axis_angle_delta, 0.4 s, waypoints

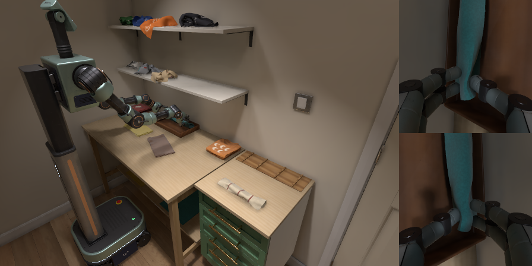R 717 -109 76, 65 34 -68, 72 0 69, 11, tips 0 -15 145, 12 13 146, -12 14 146. L 715 116 75, 66 -35 -67, -72 0 -70, 10, tips 0 13 145, 12 -13 146, -12 -13 146. Base. Camera -274 -1313 816, 60 64 -48, 72 -70 -3

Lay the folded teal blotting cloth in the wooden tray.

right position: -0.1 0.0 0.7; rotation: 0.35 0.74 -0.58 0.1; gripper: 2.2; thumb: 0.0 -0.5 0.1; index: 0.0 0.5 0.1; middle: 0.0 0.5 0.0
left position: -0.1 0.2 0.7; gripper: 2.1; thumb: 0.0 0.6 0.1; index: 0.0 -0.5 0.1; middle: 0.0 -0.5 0.1
base: 0.0 0.0 0.0
